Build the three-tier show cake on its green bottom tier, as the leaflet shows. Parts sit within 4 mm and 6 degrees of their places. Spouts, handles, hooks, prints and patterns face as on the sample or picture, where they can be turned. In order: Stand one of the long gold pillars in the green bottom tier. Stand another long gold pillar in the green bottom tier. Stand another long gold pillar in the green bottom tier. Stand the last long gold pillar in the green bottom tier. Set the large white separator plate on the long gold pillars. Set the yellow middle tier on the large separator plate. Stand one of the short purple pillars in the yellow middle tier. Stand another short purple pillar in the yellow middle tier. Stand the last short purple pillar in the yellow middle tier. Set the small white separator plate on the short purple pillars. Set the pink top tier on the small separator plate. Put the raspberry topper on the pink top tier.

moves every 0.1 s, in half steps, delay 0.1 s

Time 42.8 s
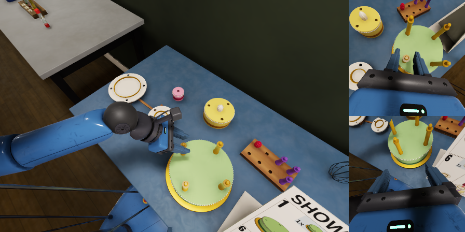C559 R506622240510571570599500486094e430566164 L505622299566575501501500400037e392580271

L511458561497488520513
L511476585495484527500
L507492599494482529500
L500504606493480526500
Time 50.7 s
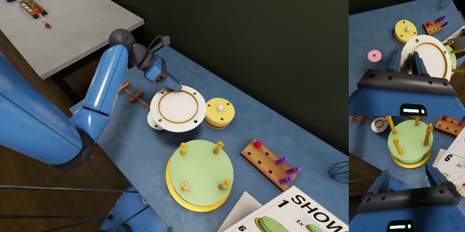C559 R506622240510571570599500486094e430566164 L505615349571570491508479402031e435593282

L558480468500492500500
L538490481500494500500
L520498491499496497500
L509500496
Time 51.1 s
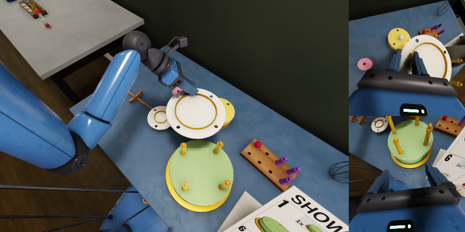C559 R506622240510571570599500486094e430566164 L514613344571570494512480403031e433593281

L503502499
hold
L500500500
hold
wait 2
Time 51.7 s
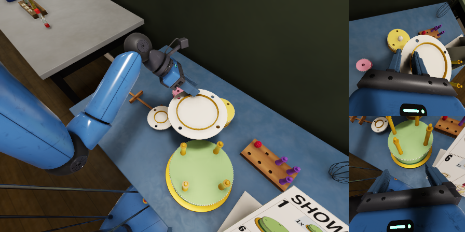C559 R506622240510571570599500486094e430566164 L515613344572569494512480403031e433593281

L509496489
L523494474
L538494453
L548490433
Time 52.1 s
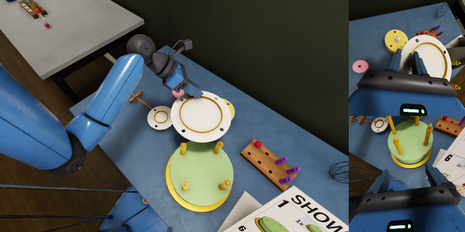C559 R506622240510571570599500486094e430566164 L520613339572570494512480403031e431593280

L542490418
L525492407
L499496403
L476502405
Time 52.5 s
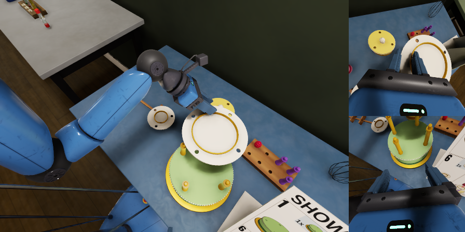C559 R506622240510571570599500486094e430566164 L525611319572570495512480403031e421591276

L464512421
L464518440
L477524462
L490524482
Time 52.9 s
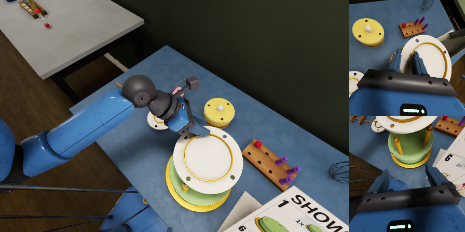C559 R506622240510571570599500486094e430566164 L518615305572569494512480403031e406586272

L498524496
L500524500
L500522500
L498520499
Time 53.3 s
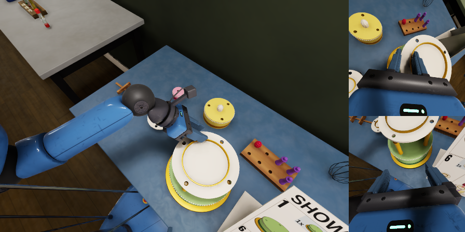C559 R506622240510571570599500486094e430566164 L518620305572569494512480403031e405586271

L498518499
L500518500
L500512500
hold
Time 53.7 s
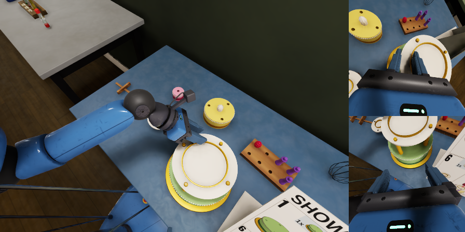C559 R506622240510571570599500486094e430566164 L518623305572569494512479403031e405585271

hold
hold
L500502500
L500500500501500503515
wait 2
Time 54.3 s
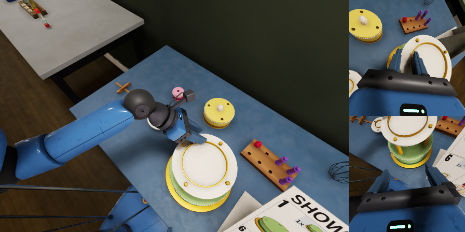C559 R506622240510571570599500486094e430566164 L518623305572569494512480403031e405586271

hold
hold
L500498500
hold
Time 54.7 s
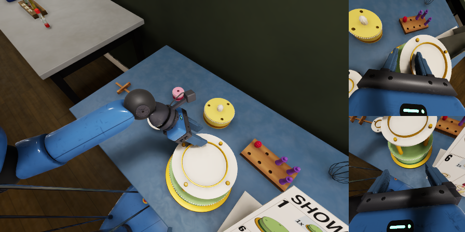C559 R506622240510571570599500486094e430566164 L518623305572570494512480403046e405586271

hold
hold
L500486500
L502474504
L513474517502502501500
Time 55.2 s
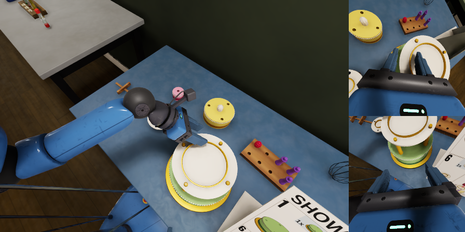C559 R506622240510571570599500486094e430566164 L518620305572570494512480403046e405586271

L524480534504506500534
L539496555508510503500
L549516573510512504500
L553528578510514504500
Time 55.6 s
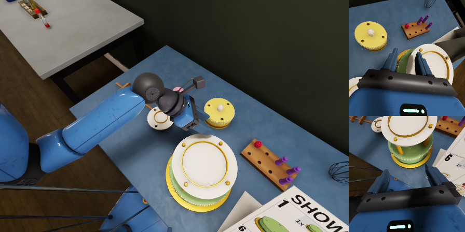C559 R506622240510571570599500486094e430566164 L526619316570571493505485401058e419591276

L550534578510514504500
L550538575512512503500
L548540574512512503500
L547542572511512502500
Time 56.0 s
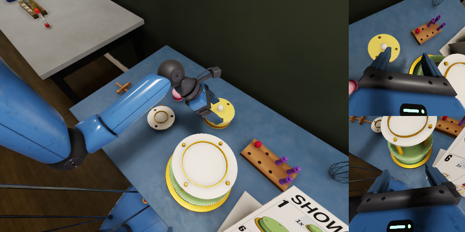C559 R506622240510571570599500486094e430566164 L537628333568573492495493400080e436593287

L545540568509512501500
L536532555508508503500
L525524536506506501500
L513514520
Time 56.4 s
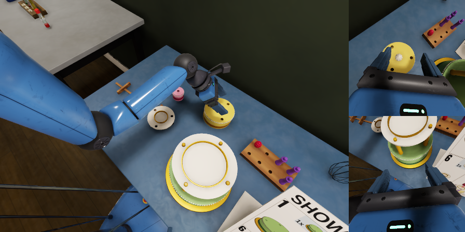C559 R506622240510571570599500486094e430566164 L545635345566574491488498401080e447592297

L505506510503500499500
L501502506
L501502503
L502500501
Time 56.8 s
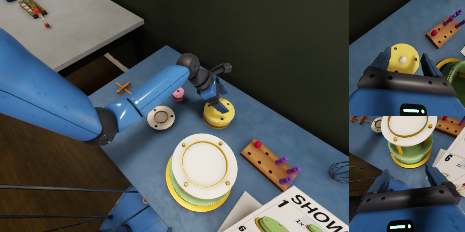C559 R506622240510571570599500486094e430566164 L546636347567574491488500401080e448592298

hold
hold
hold
hold
L500514504500502500468
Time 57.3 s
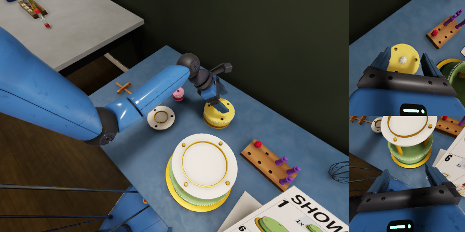C559 R506622240510571570599500486094e430566164 L547636347566574491488500401080e448592298

L498532511
L499542509
L501544503
L500532500
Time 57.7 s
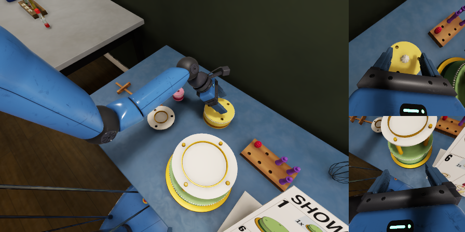C559 R506622240510571570599500486094e430566164 L546644349566574491487500401058e449591300

L498518499502500501460
L498508499502500501460
L500504500500500500466
hold
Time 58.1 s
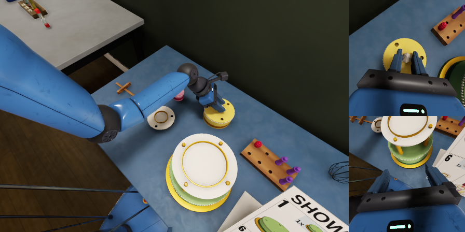C559 R506622240510571570599500486094e430566164 L546647348566574491487500401024e450591300

hold
L498488496
L496468491500502500500
L491438476500508500500
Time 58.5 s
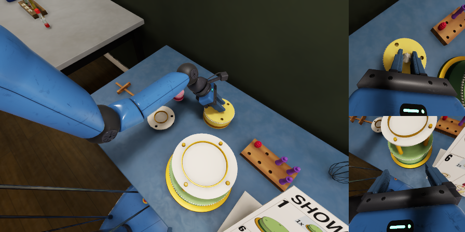C559 R506622240510571570599500486094e430566164 L546646348566575491487500401024e449592299

L484416457500514500500
L479408447500518500500
L478408444498520499500
L477410441498520499500
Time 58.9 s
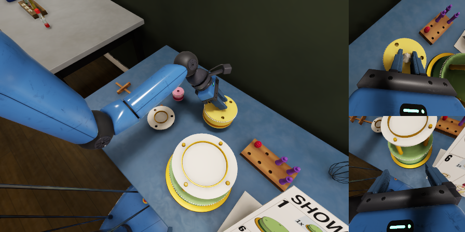C559 R506622240510571570599500486094e430566164 L542628339564575484476500403024e445592295

L476410440500520500500
L475412438500520500500
L474414435498522499500
L472414431498524499500
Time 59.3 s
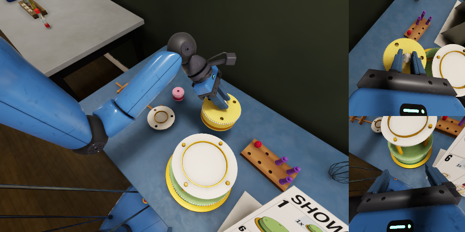C559 R506622240510571570599500486094e430566164 L537609326561575475462500407024e443593292

L472418428498524499500
L469428424500526500500
L467442423500528500500
L473472434498524499500
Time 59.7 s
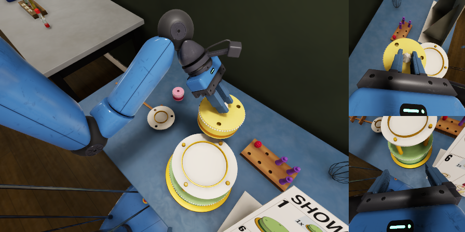C559 R506622240510571570599500486094e430566164 L530592310556575464446501416024e443593292

L479504447498518499500
L484530464497512501500
L490542482499506502500
L497536493500502500500
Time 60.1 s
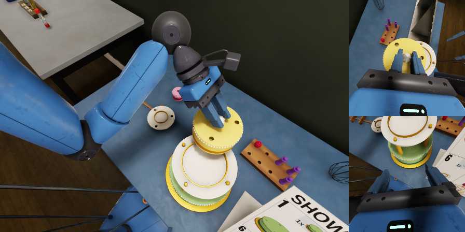C559 R506622240510571570599500486094e430566164 L526595300551575457436499423024e437593288

L498520499
L500508500
L500504500
hold
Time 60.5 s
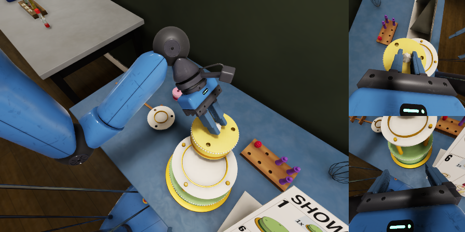C559 R506622240510571570599500486094e430566164 L526599299551575457436500423024e436593287

hold
hold
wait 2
L494500487
L488502469
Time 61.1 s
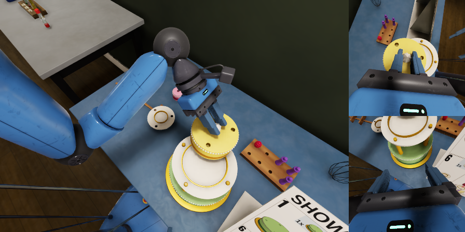C559 R506622240510571570599500486094e430566164 L526599299551575457436500423024e435593286

L480504448
L474506432
L476508440
L481510458
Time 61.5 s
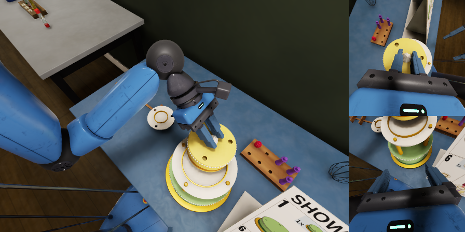C559 R506622240510571570599500486094e430566164 L521601287551575457436500423024e424592282

L492514479
L500518493
L500522500
L499520502
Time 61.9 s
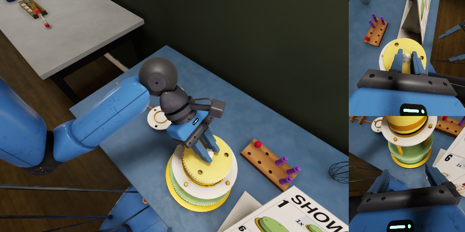C559 R506622240510571570599500486094e430566164 L520605283551574457436500423024e420591281

L500510500
hold
L500508500
hold
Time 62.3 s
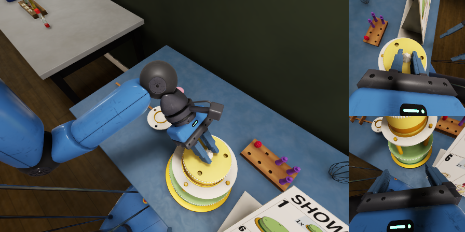C559 R506622240510571570599500486094e430566164 L519606283551574457436500423024e420591281

hold
L500504500
L500500500502500501520
hold
hold
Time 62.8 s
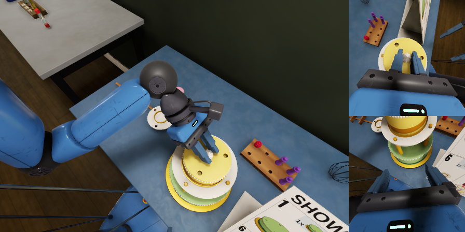C559 R506622240510571570599500486094e430566164 L519605283551574457436500423024e420591281

hold
hold
hold
hold
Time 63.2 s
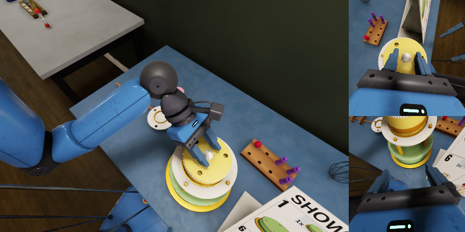C559 R506622240510571570599500486094e430566164 L519606283551575457436500423044e420591281

hold
L500482500
L503464499
L513446501
L528436503500498500493
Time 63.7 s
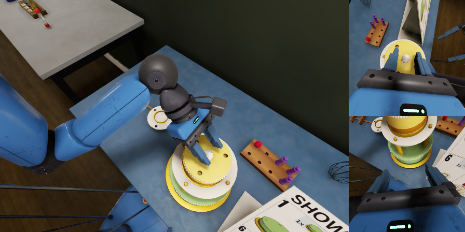C559 R506622240510571570599500486094e430566164 L521598283551575458436500423044e424592283

L554454508
L576482510500496500500
L592514510498494499500
L597538511498494499500
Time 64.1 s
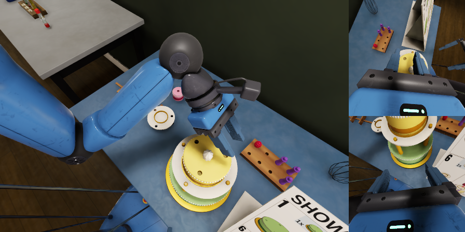C559 R506622240510571570599500486094e430566164 L536594285553574459438500421037e441593289

L596552512500494500500
L591558512500494500500
L587564512501492498500
L587570512501492498500
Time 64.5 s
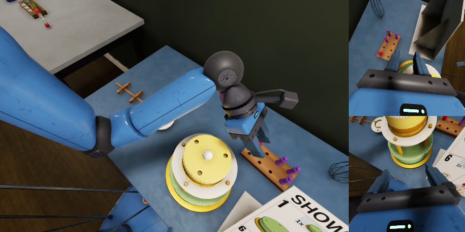C559 R506622240510571570599500486094e430566164 L557606287554575461442500418037e453592292

L585572510500494500500
L583572511501494498500
L580576512501494498500
L578578511501494498500
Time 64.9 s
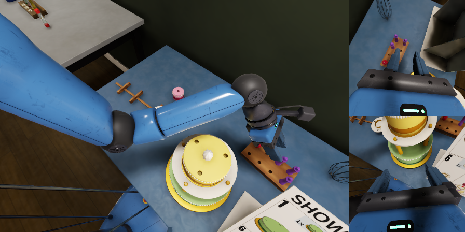C559 R506622240510571570599500486094e430566164 L576622289556574463446500416037e465588294

L578576511500494500500
L575576511500494500500
L562566510501494498500
L547552508
